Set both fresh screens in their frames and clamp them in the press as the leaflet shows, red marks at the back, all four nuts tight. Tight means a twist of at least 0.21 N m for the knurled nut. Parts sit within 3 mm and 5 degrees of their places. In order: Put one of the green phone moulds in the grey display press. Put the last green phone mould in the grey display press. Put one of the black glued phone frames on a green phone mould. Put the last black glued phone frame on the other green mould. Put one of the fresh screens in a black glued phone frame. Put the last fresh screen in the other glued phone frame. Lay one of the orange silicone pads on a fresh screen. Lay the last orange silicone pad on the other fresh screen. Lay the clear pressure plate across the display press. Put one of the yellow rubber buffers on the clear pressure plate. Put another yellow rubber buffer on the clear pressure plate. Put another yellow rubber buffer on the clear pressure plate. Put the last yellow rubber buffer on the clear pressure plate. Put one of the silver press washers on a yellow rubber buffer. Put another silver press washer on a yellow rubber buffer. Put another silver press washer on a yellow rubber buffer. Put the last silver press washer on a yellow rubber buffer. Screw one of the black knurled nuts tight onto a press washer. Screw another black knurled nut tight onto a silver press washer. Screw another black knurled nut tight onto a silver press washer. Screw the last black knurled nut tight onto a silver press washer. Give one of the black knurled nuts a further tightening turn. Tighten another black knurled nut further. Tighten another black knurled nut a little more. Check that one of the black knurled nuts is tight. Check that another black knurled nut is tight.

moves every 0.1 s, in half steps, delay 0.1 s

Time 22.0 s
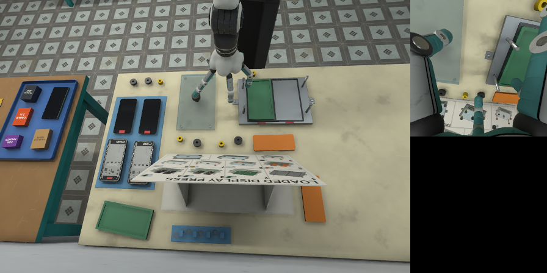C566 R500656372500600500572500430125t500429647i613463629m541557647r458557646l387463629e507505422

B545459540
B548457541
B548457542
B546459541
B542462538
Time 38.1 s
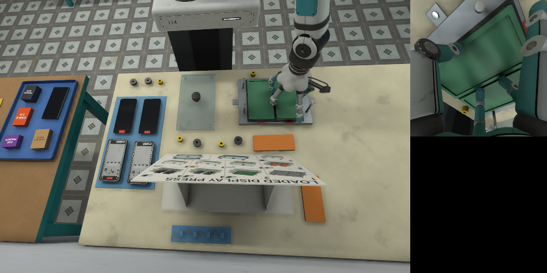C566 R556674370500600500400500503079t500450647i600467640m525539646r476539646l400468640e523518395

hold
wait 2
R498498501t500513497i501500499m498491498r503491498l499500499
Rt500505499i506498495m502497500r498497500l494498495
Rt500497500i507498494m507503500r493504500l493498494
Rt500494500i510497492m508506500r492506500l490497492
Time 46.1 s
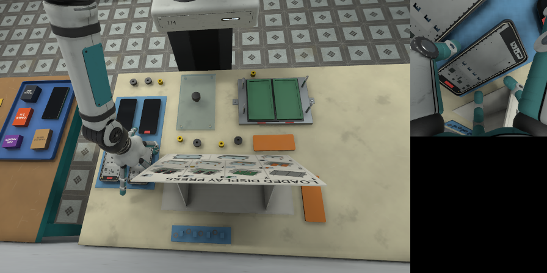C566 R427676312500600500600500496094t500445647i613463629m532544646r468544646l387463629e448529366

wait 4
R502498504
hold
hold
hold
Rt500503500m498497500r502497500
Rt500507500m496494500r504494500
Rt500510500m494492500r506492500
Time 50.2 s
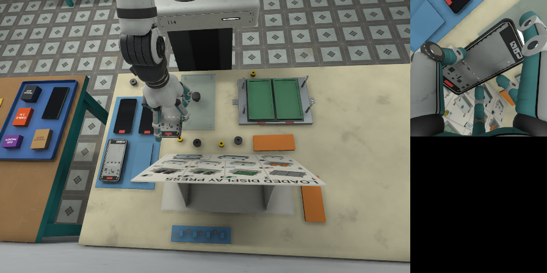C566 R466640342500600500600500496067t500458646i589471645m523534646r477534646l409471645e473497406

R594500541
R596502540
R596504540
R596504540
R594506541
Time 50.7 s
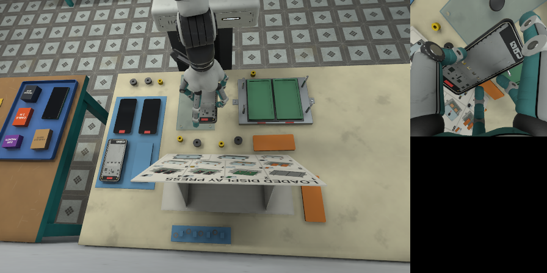C566 R492641353500600500600500497067t500458646i589471645m523534646r477534646l409471645e480496412

R593506543
R592510544501498497500
R592512544
R592518544
R591526542
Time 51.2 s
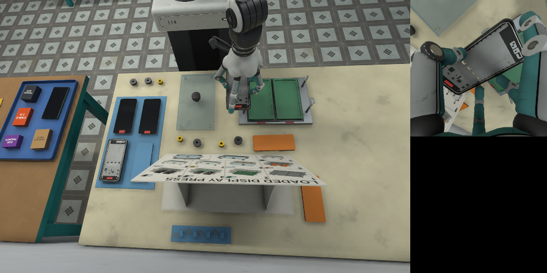C566 R518644365500600500600500497067t500458646i589471645m523534646r477534646l409471645e488497412

R579544533
R562566519
R540576508
R519574501
R504562498
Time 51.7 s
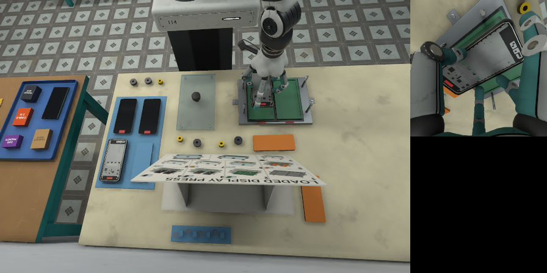C566 R535660371500600500600500498067t500458646i589471645m523534646r477534646l409471645e506506401

R497546499
R498528501
R498510501
hold
hold
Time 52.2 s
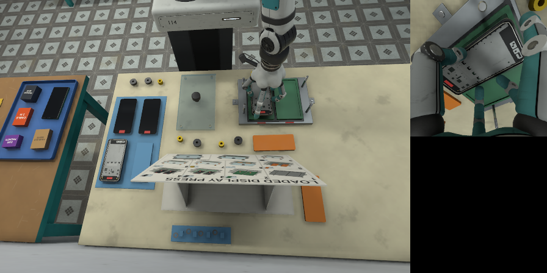C566 R535669371501600500600499498067t500458646i589471645m523534646r477534646l409471645e510510396

hold
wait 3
R496504502
R496510502
R498514501
R498512501
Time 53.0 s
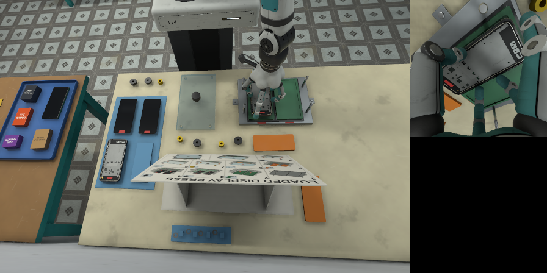C566 R535671371501600500600499497067t500458646i589471645m523534646r477534646l409471645e512512394

hold
hold
R498498501
hold
hold
R499498503
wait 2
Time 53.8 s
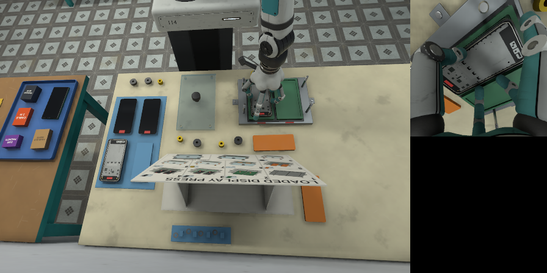C566 R535672371501600500600499497067t500458646i589471645m523534646r477534646l409471645e512512393

R498500501
R498504501
R498504501
R498502501
hold
hold
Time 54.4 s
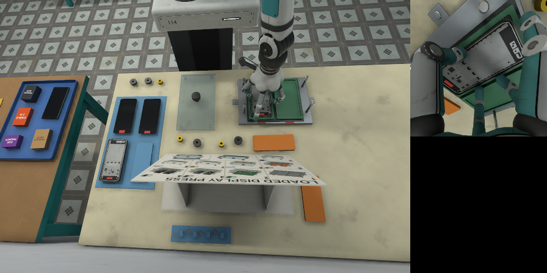C566 R535673371501600500600499497066t500458646i589471645m523534646r477534646l409471645e513513393

hold
Rt500506499i502499499m499496499r501496499l499499499
Rt500501500i511496494m502500500r498500500l490497494
Rt500495500i517494490m505504500r495504500l483494488
Rt500492500m506506500r494506500l482494487
Ri512496491m505506500r495506500l486495489
Ri508497493
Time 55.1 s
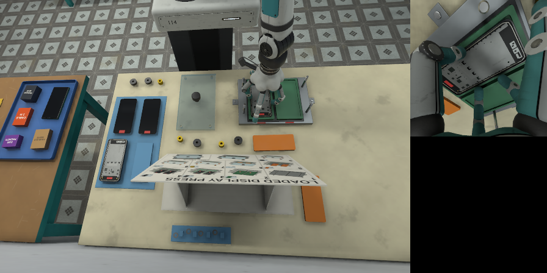C566 R535673371501600500600499497078t500453646i605466636m527538646r473538646l393465634e513513393

Ri507498494r499501500
hold
hold
hold
R498482501t500496500m503503500r497503500
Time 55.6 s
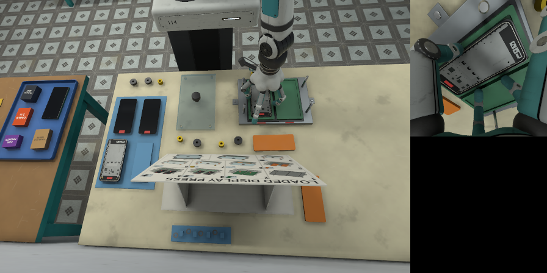C566 R535673371501600500600499497083t500450646i613463629m529540646r471540646l387463629e513513393

R494464501t500495500m503504500r497505500
R477450494r497504500
R458444484
R435446476
R420456468
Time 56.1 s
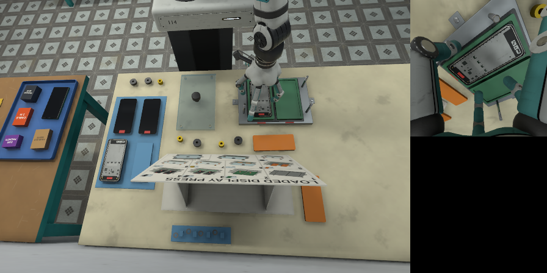C566 R527661368501600500600499498093t500446646i613463629m532544646r468544646l387463629e501504399

R408466463
R405472462499500503500
R404478460
R402482461
R401486462
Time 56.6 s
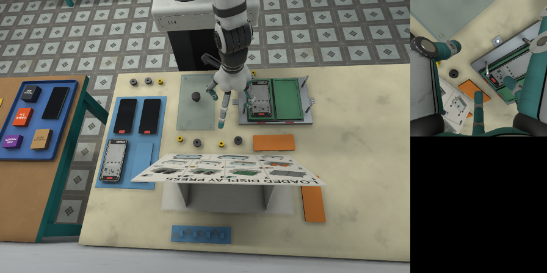C566 R501654357501600500600499498093t500446646i613463629m532544646r468544646l387463629e485500401

R401488462
R401492460
R401494460
R400496461
R400498461
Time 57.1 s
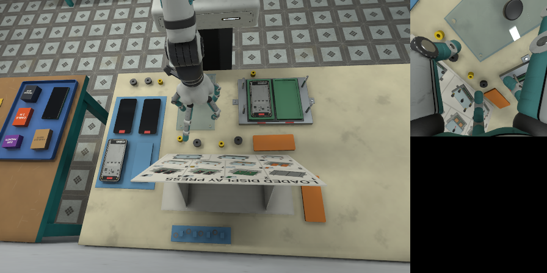C566 R475651346501600500600499497093t500446646i613463629m532544646r468544646l387463629e474501397

R401500460
R401502460
R400504461
R401506462501502502500
R402508461
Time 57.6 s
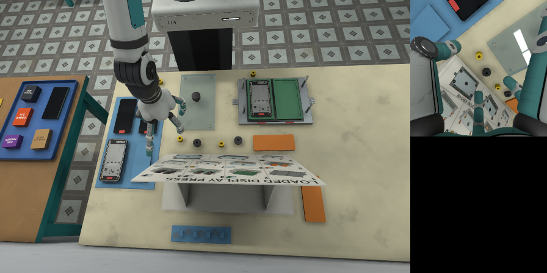C566 R448652335501600500600499497093t500446646i613463629m532544646r468544646l387463629e462505390

R402512461
R402514461
R405516462
R405518462
R406524464
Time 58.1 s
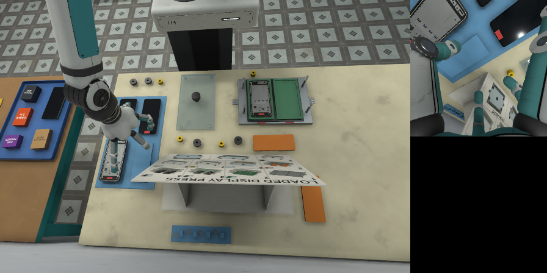C566 R419657322501600501600499497093t500446646i613463629m532544646r468544646l387463629e449515381

R411532466
R417538467
R434542474
R454544482
R475542491
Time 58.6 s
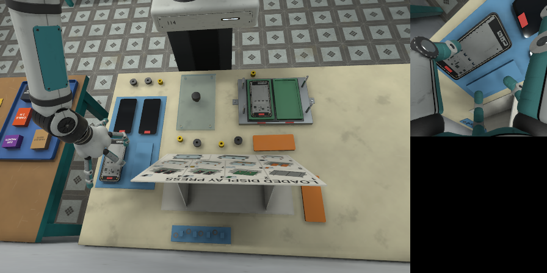C566 R402668315501600501600499497093t500446646i613463629m532544646r468544646l387463629e437529373

R490534498
R500518500
hold
hold
hold
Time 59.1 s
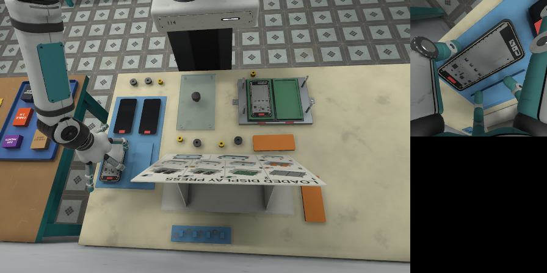C566 R401673315500600500600500497093t500446646i613463629m532544646r468544646l387463629e435532371

hold
hold
hold
R502498504
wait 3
R503502501498502501500
R503506501
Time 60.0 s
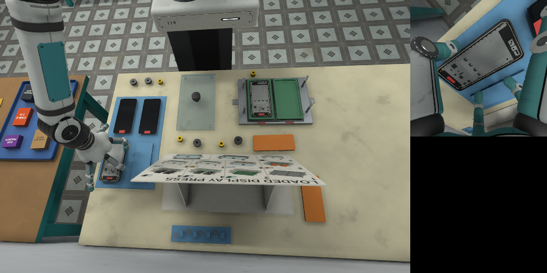C566 R401673315500600500600500496093t500446646i613463629m532544646r468544646l387463629e436532371

R503508501
R501508502
R501510502
R501508502
R501504502
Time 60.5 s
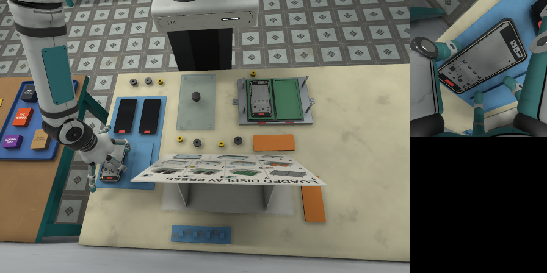C566 R401676315500600500600500496093t500446646i613463629m532544646r468544646l387463629e435534370

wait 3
Rt500503500m498497500r502497500
Rt500507500m496494500r504494500
Rt500510500m494492500r506492500
Rt500511500m493491500r507491500
Rt500502500m499499500r501499500
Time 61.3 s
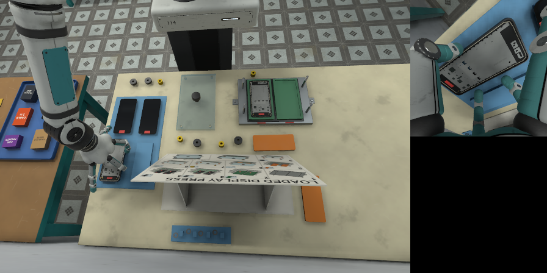C566 R401676315500600500600500496078t500453646i613463629m528538646r472538646l387463629e435534369

Rt500505499i498500502m497496499r503496499l503501503
Rt500509498i495502505m496494498r504494498l506502505
Ri493502506m495493498r505493498l506502505
Ri493502506m496494499r504494499l506502505
Ri494502505l506502505
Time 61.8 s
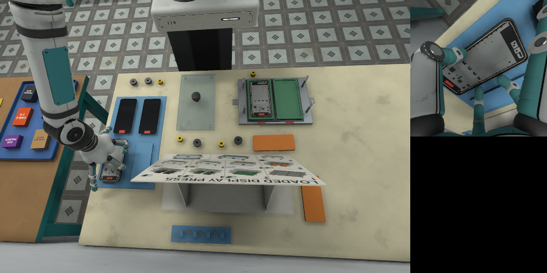C566 R401676315500600500600500496068t500458646i608465634m523534646r476535646l393465634e435534369

Ri494502505l506502505
Ri495502504l506502504
Rl506502504
Rl506502504
Ri499500501l507502504
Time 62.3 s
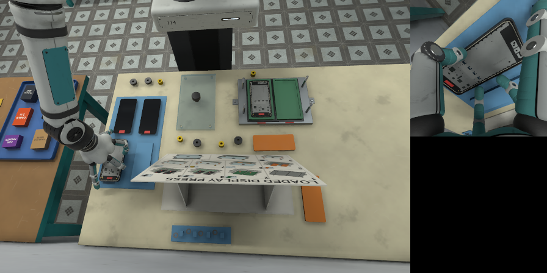C566 R401676315500600500600500496067t500458646i601467639m523534646r477534646l401468640e435534370

R499492503
R499478503
R501460502l503501501
R501444502
R512432505l503501501
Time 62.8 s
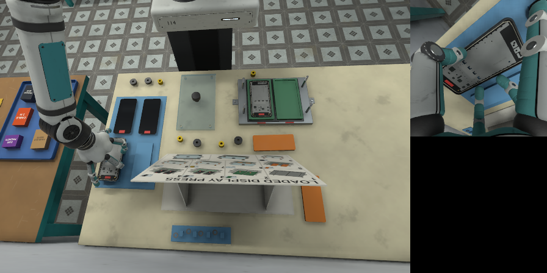C566 R401670315500600500600500496066t500458646i600468640m523534646r477534646l408470644e437529372

R529424512
R553428519
R575442526
R589456532
R593468534
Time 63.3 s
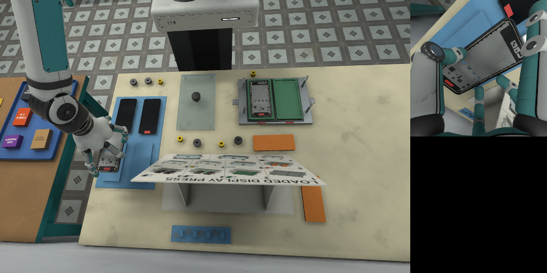C566 R414653319500600499600500496066t500458646i600467640m523534646r477534646l410471645e448514382

R595474533
R596480535
R596482535501498497500
R597486537
R598488536
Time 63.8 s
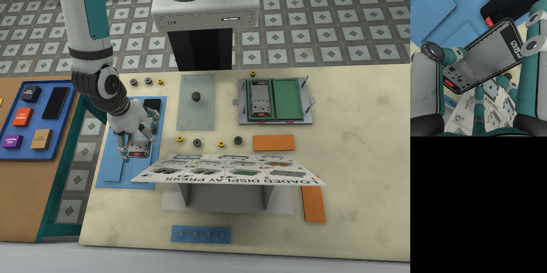C566 R443647329500600500600500496066t500458646i600467640m522534646r477534646l410471645e462505391

R598490534
R598492534
R596496535
R596498535
R597498537
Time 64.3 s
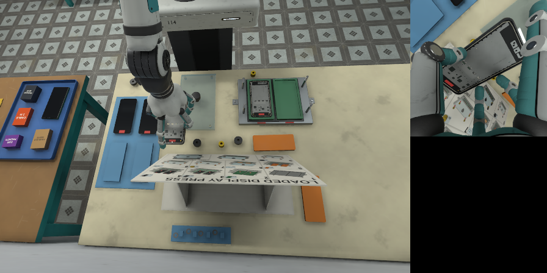C566 R470645339500600500600500496066t500458646i600467640m522534646r477534646l410471645e473500399

R598500536
R598500534
R596502535
R596504535
R598508534501498497500
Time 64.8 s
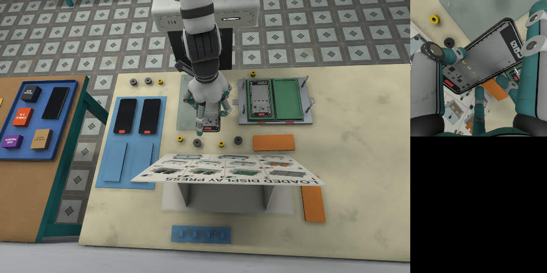C566 R497646348500600500600500496066t500458646i600467640m522534646r477534646l410471645e482499403

R598508534
R597510532
R595512533
R596516535
R596518535
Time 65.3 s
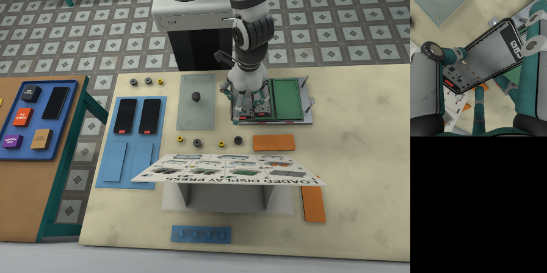C566 R521649357500600500600500497066t500458646i600467640m522534646r477534646l410471645e494501403

R597520532
R596524531
R591530531
R588536530
R578542527500498500500
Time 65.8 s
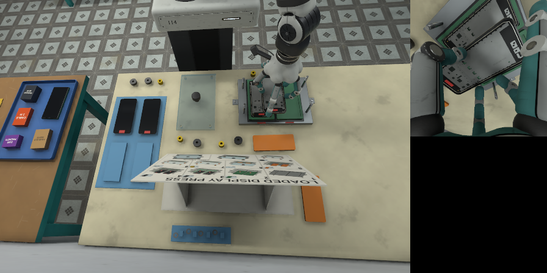C566 R550658367500600500600500497066t500458646i600467640m522534646r478534646l410471645e510507401

R561546522
R542544514
R522538507501500497500
R506526503
R501510502
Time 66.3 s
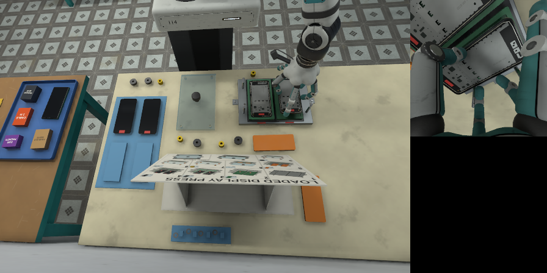C566 R560668370499600500600501498066t500458646i600467640m522534646r478534646l410471645e521516398

hold
hold
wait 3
R496498500
hold
hold
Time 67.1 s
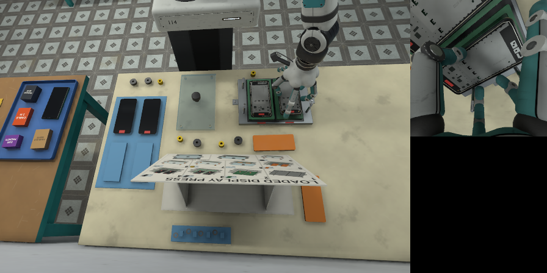C566 R560669370500600500600500498066t500458646i600467640m522534646r478534646l410471645e522516398

hold
R497502504
R497508504
R498512501
R498510501
R498506501
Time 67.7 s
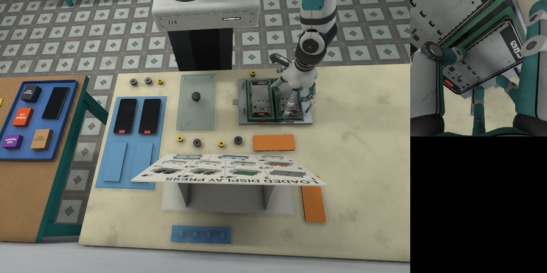C566 R560671370500600500600500498066t500458646i600467640m522534646r478534646l410471645e523517397

hold
hold
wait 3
R499502503
R499506503
hold
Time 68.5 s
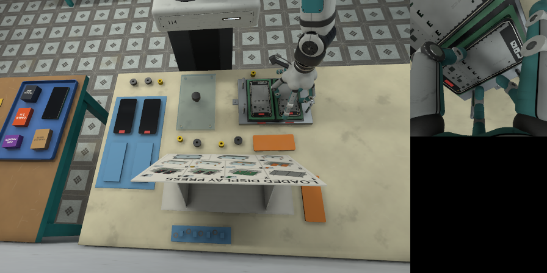C566 R560673370500600500600500498066t500458646i600467640m522534646r478534646l410471645e524518396

hold
hold
Rt500507498i501500499m499496499r501496499l498500499
Rt500501499i506498495m502500500r498500500l490497495
Rt500495500i507498494m506505500r495505500l485495491
Rt500493501i509497492m507506501r493506501l482494488
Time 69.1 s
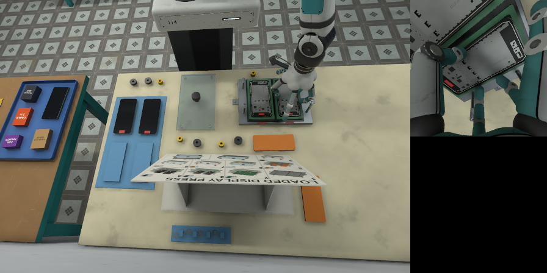C566 R560673370500600500600500498072t500456646i605466636m525536646r475536646l400467639e524518396

Rt500493501i509497492l486495489
Rl490497492
Ri504499497
hold
hold
hold
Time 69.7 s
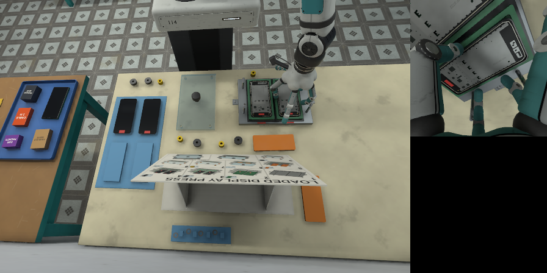C566 R560673370500600500600500498083t500451647i613464629m529540647r471540647l387463629e524518396

R496482502t500497500m502503500r498503500
R493464499
R478450493
R460442485
R436446477
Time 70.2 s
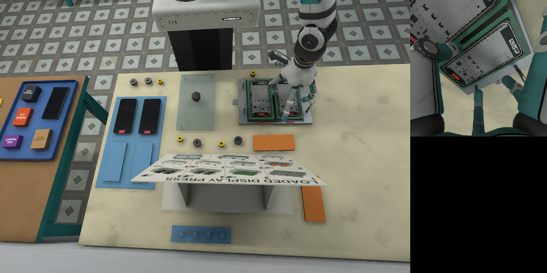C566 R554662368500600500600500498089t500448647i612464629m531542647r469542647l387463629e516511399

R415456473
R405468471
R403478470
R401484471
R399488472498502501500
